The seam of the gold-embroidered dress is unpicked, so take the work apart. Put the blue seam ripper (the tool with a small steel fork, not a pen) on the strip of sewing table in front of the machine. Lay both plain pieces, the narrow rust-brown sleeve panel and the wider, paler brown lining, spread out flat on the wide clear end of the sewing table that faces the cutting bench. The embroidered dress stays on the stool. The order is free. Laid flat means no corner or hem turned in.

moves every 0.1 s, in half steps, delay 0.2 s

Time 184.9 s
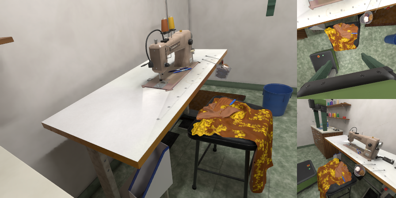C528 R629529460500600500553500585110e627462435

hold
R498500502500504500500
R495500503500508500500
R487500509500518500500
R482500514500528500500
R477500517500538500500
R475500519500542500500
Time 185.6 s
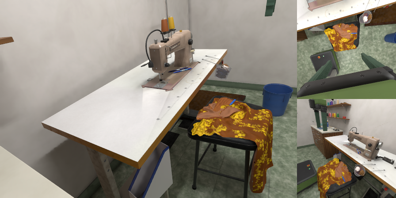C528 R629529460500600500556500583110e626462435

R473500520500544500500
R474500522500544500500
R474500522500544500500
R473500520500544500500
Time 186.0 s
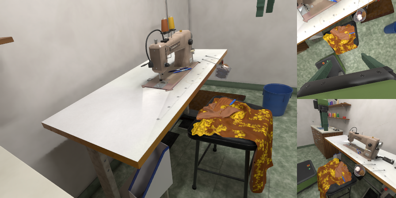C528 R624529464500600500576500565110e622462439

R475500519500544500500
R475500519500544500500
R474500522500544500500
R473500520502544500500
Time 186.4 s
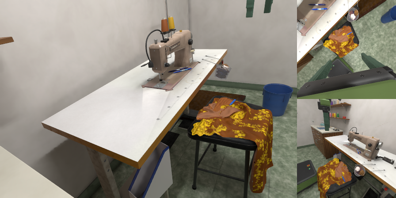C528 R620529467500600500590500543110e618462443

R473500520502544502500
R473500520500544502500
R474500522500544502500
R474500522500544500500
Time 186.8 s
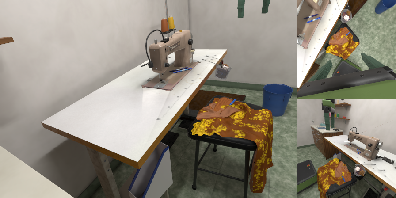C528 R616529470500600500598500521110e615462445

R473500520500544500500
R473500520500544500500
R475500519500544500500
R476500521500544500500
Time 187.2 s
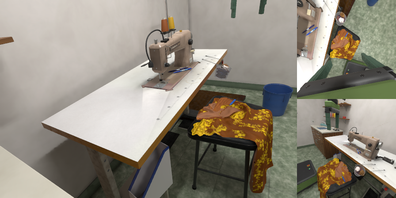C528 R611529474500600500600500492110e611462450

R473500520500544500500
R473500520500544500500
R473500520500544500500
R474500522500544500500
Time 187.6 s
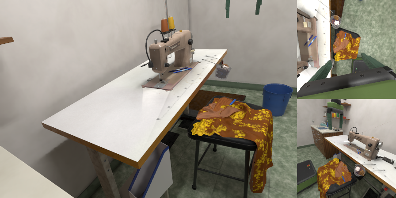C528 R607529477500600500594500466110e607462453

R474500522502544500500
R475500519502544500500
R479500517502538502500
R484500511500528502500
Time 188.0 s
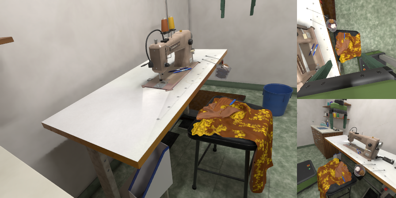C528 R602529481500600500582500443110e603462456

R489500508500518500500
R495500503500508500500
hold
hold
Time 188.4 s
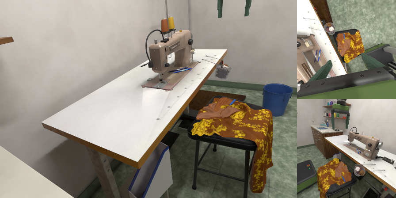C528 R600529483500600500572500430110e601462458

hold
R500502500
R500506500
R500514500e500514502
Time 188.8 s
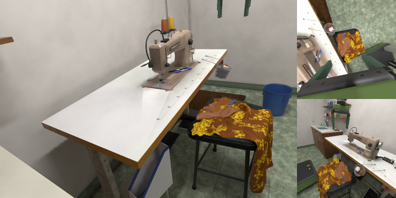C528 R600529483500600500571500430110e602462458

R500522500e500522502
R500532500e500532502
R498540500e500540502
R498548500e500548502
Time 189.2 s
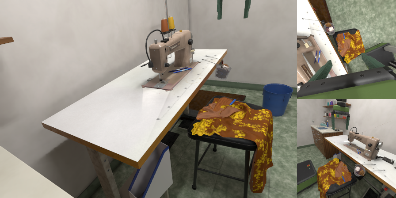C528 R600532483500600500571500430110e602465458

R500554500e500552502
R500562500e500556502
R500568500e500556502
R500570500e500558502
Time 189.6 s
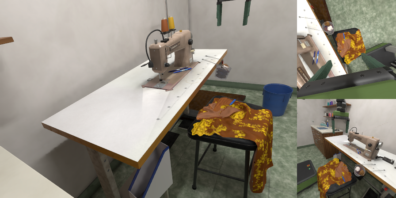C528 R600540483500600500571500430110e601472458

R500570500e500556502
R500570500e500556502
R500570502e500556502
R500572502e500556502
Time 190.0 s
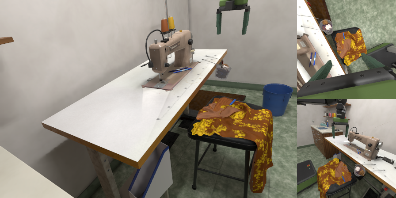C528 R600551483500600500571500430110e602484458

R500570500e500556502
R500570500e500556500
R500570500e500556500
R498570500e500556502
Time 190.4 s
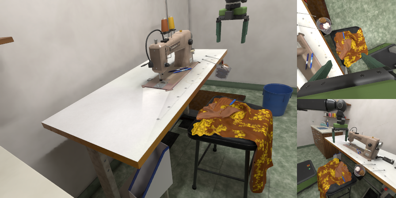C528 R600561483500600500571500430110e602494458

R500572500e500556502
R500572500e500556500
R500570500e500556502
R500570500e500556502
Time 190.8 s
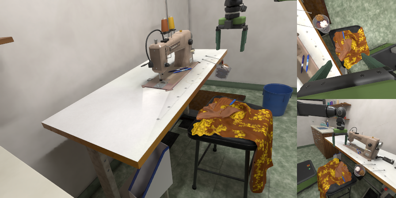C528 R600570483500600500571500430110e602502458

R500570500e500556502
R500572500e500556502
R500572500e500556502
R500568500e500556502
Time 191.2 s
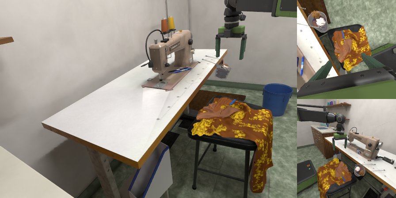C528 R600580483500600500571500430110e602512458

R498570500e500556502
R498570500e500556502
R498572500e500556502
R500570500e500556502
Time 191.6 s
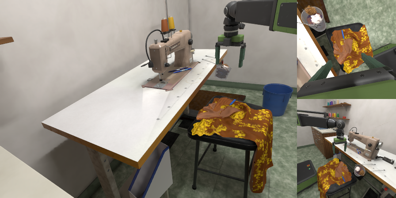C528 R600591483500600500571500430110e602524458

R500570500e500556502
R500570500e500556502
R500572500e500556502
R500570500e500556502
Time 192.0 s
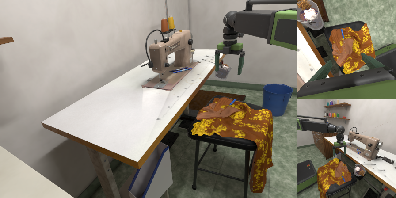C528 R600601483500600500571500430110e602534458

R500570500e500556502
R500570500e500556502
R500570500e500556502
R500570500e500556502
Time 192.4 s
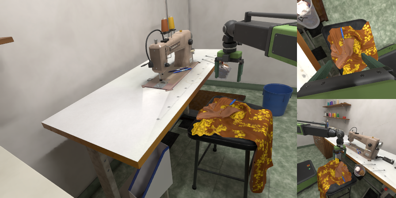C528 R600611483500600500571500430110e602544458

R500568500e500556502
R500564500e500556502
R500558500e500556502
R500550500e500550502
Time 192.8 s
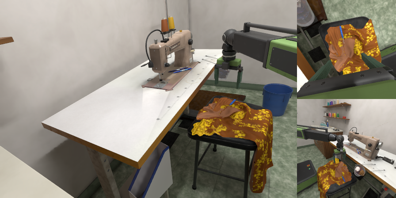C528 R600621483500600500571500430110e602554458

R500538500e500538502
R500524500e500526502
R500514500e500514502
hold
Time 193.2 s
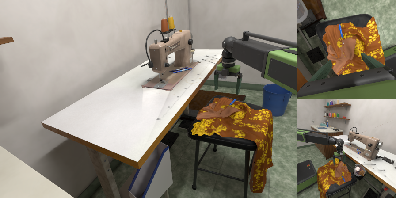C528 R600628483500600500571500430110e602561458

hold
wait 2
R500508500e500508502
R500524500e500524502
R500540500e500540502
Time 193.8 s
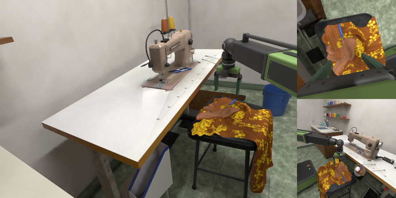C528 R600629483500600500571500430110e602562458

R500552500e500550502
R500550500e500550502
R500538500e500538502
hold
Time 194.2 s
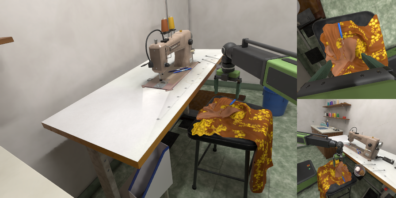C528 R600637483500600500571500430110e602570458

hold
hold
hold
R511500514
R526500529
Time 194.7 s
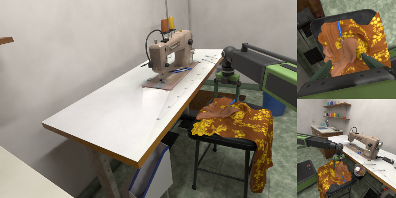C528 R600639483500600500571500430110e602572458

R552500557
R573500577
R586500593
R590500594
